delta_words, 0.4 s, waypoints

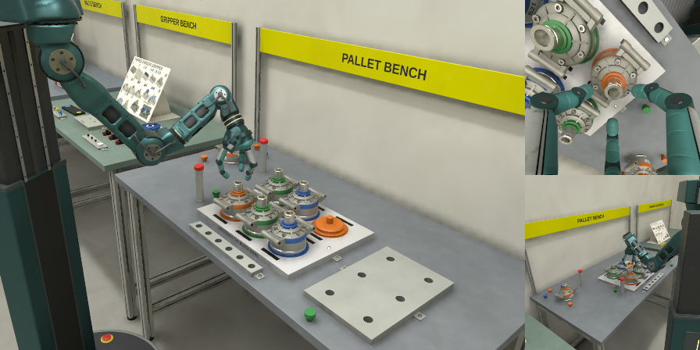R -62 617 1379, 2 100 3, -76 -1 65, 60, tips 0 -38 153, 33 19 152, -33 19 153. Base. Camera 764, 1 41 91, 100 -2 0

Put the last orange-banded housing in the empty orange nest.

R up 2 tipaway 0 open 1t500500500i500500500m500500500 B501500504
